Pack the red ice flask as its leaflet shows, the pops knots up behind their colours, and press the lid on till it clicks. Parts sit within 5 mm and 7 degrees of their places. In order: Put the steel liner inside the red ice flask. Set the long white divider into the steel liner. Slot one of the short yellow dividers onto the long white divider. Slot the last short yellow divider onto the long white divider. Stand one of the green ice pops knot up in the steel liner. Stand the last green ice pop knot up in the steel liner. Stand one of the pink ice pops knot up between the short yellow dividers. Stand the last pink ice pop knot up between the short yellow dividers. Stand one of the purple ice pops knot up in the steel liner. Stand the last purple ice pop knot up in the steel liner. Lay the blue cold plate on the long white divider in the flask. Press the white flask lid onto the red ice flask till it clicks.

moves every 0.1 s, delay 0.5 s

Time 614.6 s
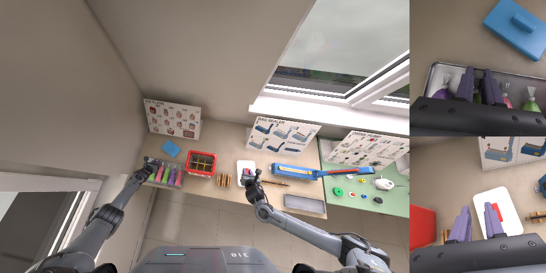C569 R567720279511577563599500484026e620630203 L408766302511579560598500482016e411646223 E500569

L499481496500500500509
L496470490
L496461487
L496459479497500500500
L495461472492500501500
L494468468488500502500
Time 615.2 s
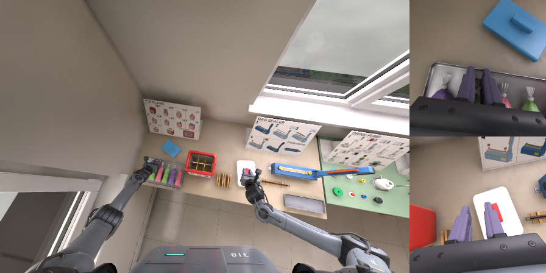C569 R567720279511577563599500484026e620630203 L409764302511579560598500482016e406645216 E500569

L494476466486500503500e476478482
L494484466485500503500e481482488
L494489465484500502500e484485494
L493494468483500502500e489489500
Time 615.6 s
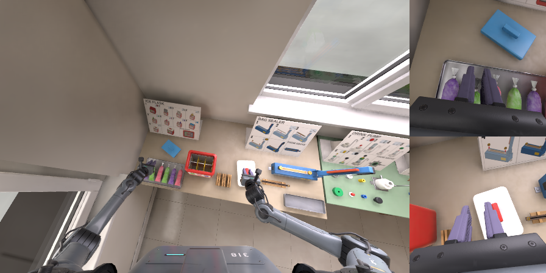C569 R567720279511577563599500484026e620630203 L407747294510581557598500482016e390636198 E500569

L494497471483500503500
L495500475483500503500
L496501478484500503500
L497501487489500502500
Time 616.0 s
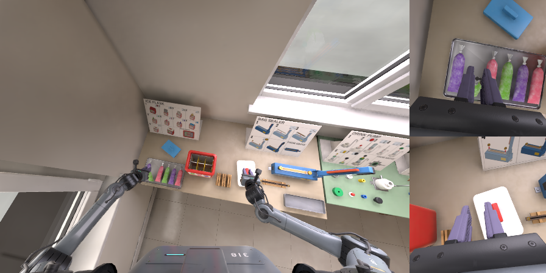C569 R567720279511577563599500484026e620631203 L404738279507592539598500482016e381628192 E500569

L499501495495500501500
hold
L500501500
L500500500500500500507
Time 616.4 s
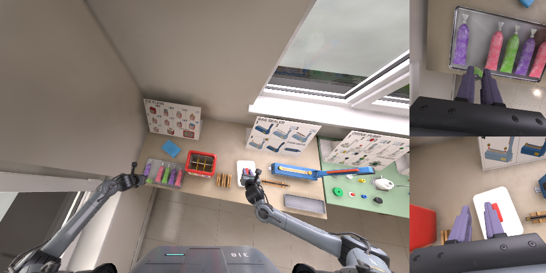C569 R566720279511577563599500484026e620630203 L402736267503599516598500482016e379626195 E500569

L500492500
L500481500
L500474501
L502473502e493492497
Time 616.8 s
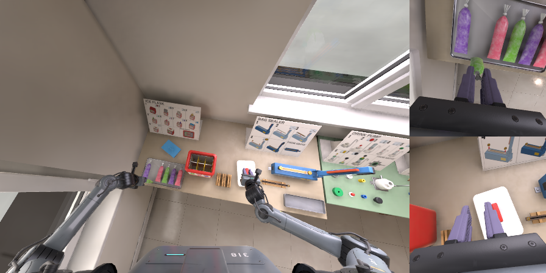C569 R566720279511577563599500484026e620630203 L402736265501600509598500482016e380627197 E500569

L512475505
L523477509
L532475514
R500500500 L538472516
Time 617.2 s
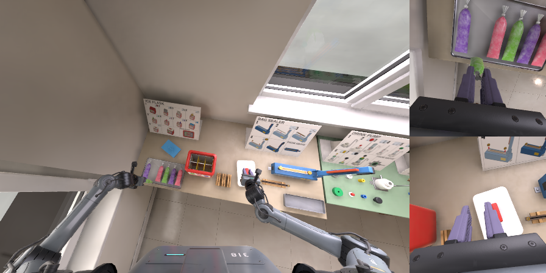C569 R566720279511577563599500484026e620630203 L402730265501600509598500482016e377623196 E500569

L541470517
L541469518e509510538
L537472516e504501545
L531475515e501494547
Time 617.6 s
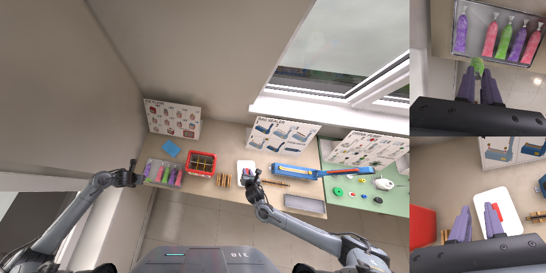C569 R567720279511577563599500484026e620630203 L409719268501600509598500482016e377625198 E500569

L531477512500499500500e496483553
L529478512e493473559
L527478512e497468559
L528478511499500500500e504468558
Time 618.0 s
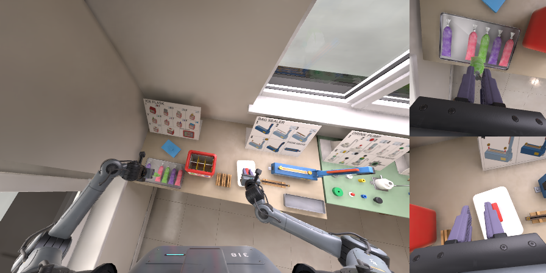C569 R567720279511577563599500483026e620630203 L426706275501600509598500482016e381629213 E500569

L530477512e511467557
L532476513e517466555
L536475515e526466554
L541477517e535468552
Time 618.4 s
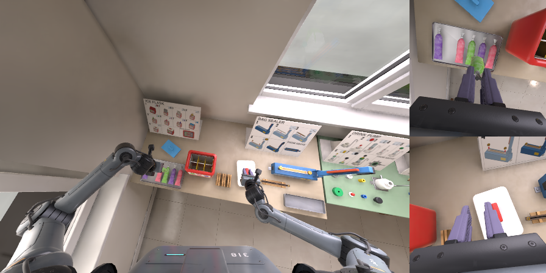C569 R566720279511577563599500483026e620630203 L439696281501600510598501483016e379619237 E500569

L546481519500499501500e543472549
L548488520e548474543
L547494519e548475535
L543497518e544478527
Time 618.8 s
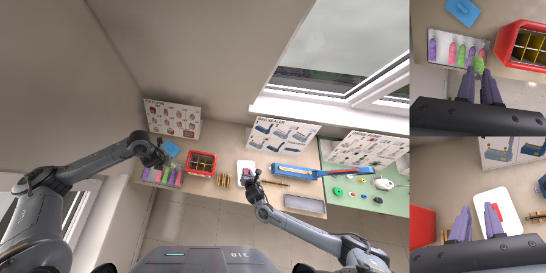C569 R566720279511577563599500484026e620630203 L453686287500600509598501483016e386604261 E500569

L531501513e533485517
L516505507e519491509
L505506502e508494504
L502504501e504496502
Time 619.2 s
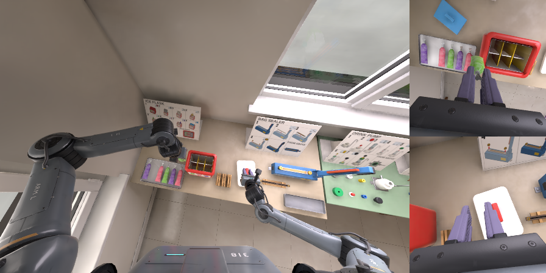C569 R567720279511577563599500483026e620630203 L473679295499600509599502484016e406592280 E500569

Le503494502
hold
hold
hold
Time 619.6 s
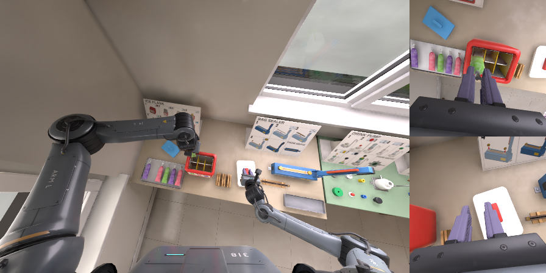C569 R566720279511577563599500484026e620631203 L484680300499600509599502484016e416588285 E500569

L500501499
L500510499499500500500e502502500
L500519499e504505500
L501524499
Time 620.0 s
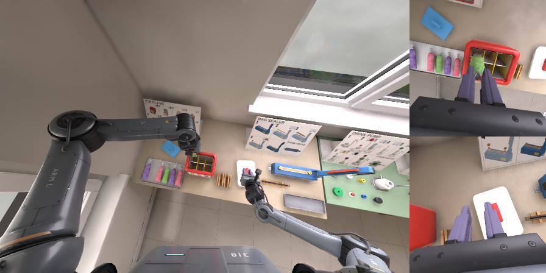C569 R566720279511577563599500484026e620630203 L484681300499600509599502484016e417586286 E500569

L500526499500500499500
L500530500
L499536500
L500541500
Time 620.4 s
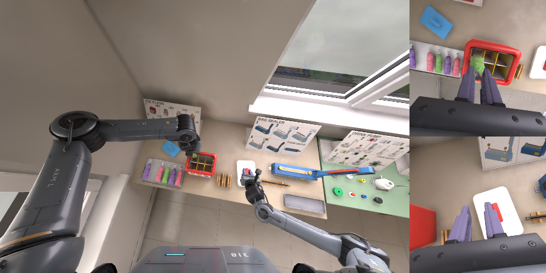C569 R566720279511577563599500484026e620630203 L484685300499600508599502484016e418587286 E500569

L501543500
L500544500
L500543500
L500536500
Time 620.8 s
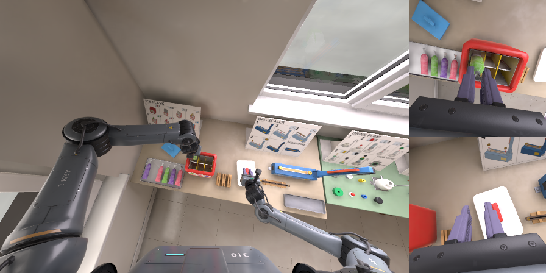C569 R566720279511577563599500484026e620630203 L484699299500600508599501484016e420595284 E500569

L500526500
L500519500
L500515500
L500512500
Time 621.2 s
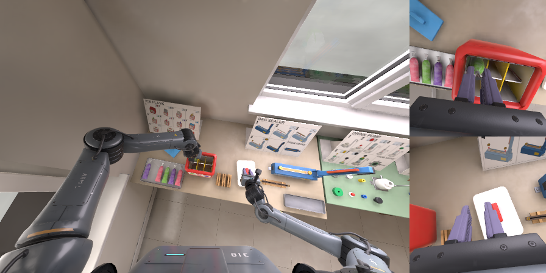C569 R566720279511577563599500483026e620630203 L484718300500600508599501484016e425606280 E500569

L499510500
L500507500
L500503500
L501501500
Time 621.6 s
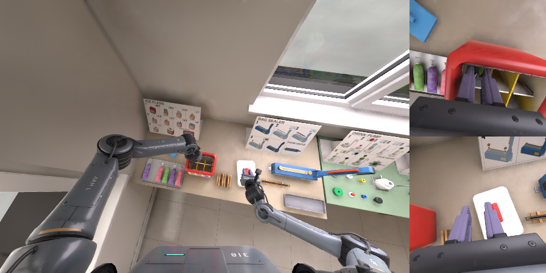C569 R566720279511577563599500484026e620630203 L484728299500600508599501484016e429611278 E500569

hold
hold
L500501499500500500510
L500501499500500500503
